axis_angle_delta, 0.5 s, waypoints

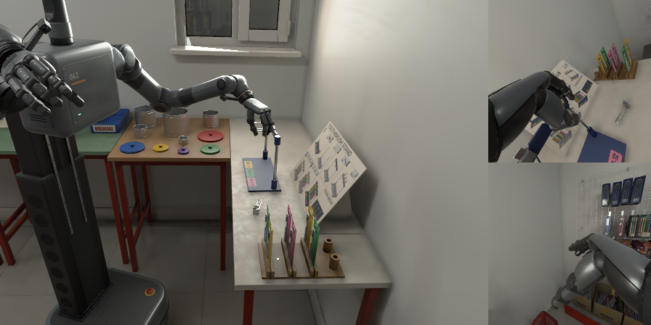R 392 -375 577, 75 11 -65, 45 -80 39, 96, tips 17 -13 122, 29 106 123, 6 107 125, -18 107 121. L 592 335 262, 24 -18 -95, -89 36 -29, 31, tips 17 -23 123, 26 -70 125, 6 -71 125, -13 -40 67. Base. Camera 861 -861 772, -24 85 -47, 96 28 3

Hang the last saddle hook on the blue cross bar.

right position: 0.0 0.0 0.0
left position: 1.6 -8.9 -8.0; rotation: 0.32 -0.16 -0.93 30.7; thumb: 0.0 0.0 0.0; index: 0.0 0.1 0.0; middle: 0.0 0.1 0.0; ring: 0.0 0.0 0.0
base: 0.0 0.0 0.0
